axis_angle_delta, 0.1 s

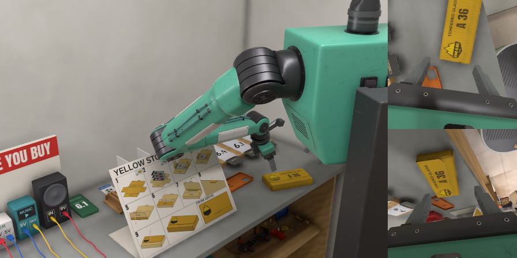R 509 -156 128, 0 50 -86, -99 -10 -6, 80. L 517 26 123, 26 -37 -89, -97 -10 -24, 80. Base. Camera -931 629 926, 90 -19 -40, -21 -98 -1

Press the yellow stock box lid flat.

done
